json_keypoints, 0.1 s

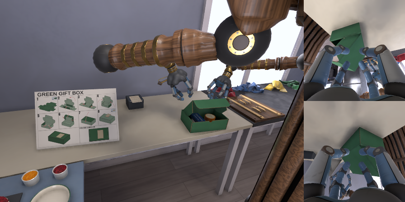R 619 -214 143, -28 63 -73, -85 18 49, 50, tips 0 -35 179, 34 0 179, 0 35 179, -34 0 179. L 594 45 208, -16 -48 -86, 91 26 -32, 50, tips 0 35 179, 35 0 179, 0 -35 179, -35 0 179. Base. Camera -253 598 632, 84 -32 -44, -34 -94 4
{"right": {"points": [653.0, -289.0, 229.6, 649.0, -220.1, 125.3, 589.1, -207.2, 159.8], "thumb": [0.0, -35.2, 179.0], "index": [34.3, -0.2, 179.3], "middle": [-0.2, 34.8, 179.4], "ring": [-33.8, -0.2, 179.1]}, "left": {"points": [613.2, 102.9, 311.3, 625.9, 53.8, 196.9, 561.5, 35.8, 219.2], "thumb": [0.0, 35.1, 179.1], "index": [34.6, 0.2, 178.8], "middle": [-0.5, -35.0, 178.6], "ring": [-34.6, 0.0, 179.0]}, "base": [0.0, 0.0, 0.000]}

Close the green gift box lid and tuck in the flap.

{"right": {"points": [687.7, -256.6, 207.9, 680.3, -186.8, 104.5, 619.9, -177.5, 138.9], "thumb": [0.0, -35.5, 179.1], "index": [34.4, -0.2, 179.3], "middle": [-0.1, 34.7, 179.4], "ring": [-34.2, -0.1, 179.2]}, "left": {"points": [589.3, 72.5, 334.8, 616.4, 35.9, 218.3, 551.9, 10.4, 232.8], "index": [34.3, 0.2, 178.9], "middle": [-0.5, -35.3, 178.6], "ring": [-35.0, 0.0, 179.1]}, "base": [-0.1, 0.0, 0.000]}
